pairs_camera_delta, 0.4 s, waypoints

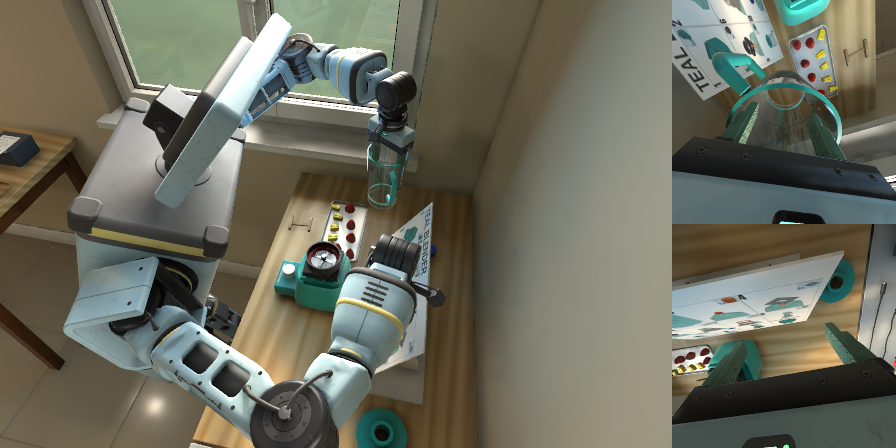R 101 198 844, 0 67 74, -15 73 -66, 108. L 133 -157 1068, 0 67 74, -69 -54 49, 69. Base. Camera 1005, 1 -68 -74

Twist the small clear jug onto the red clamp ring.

R: position x=+0 y=+0 z=+0 | L: position x=-71 y=+52 z=-51 rotation rx=-0.1 ry=+4.6 rz=+5.2 grip=+8 | base forward=+0 left=+0 turn_left=+0.0
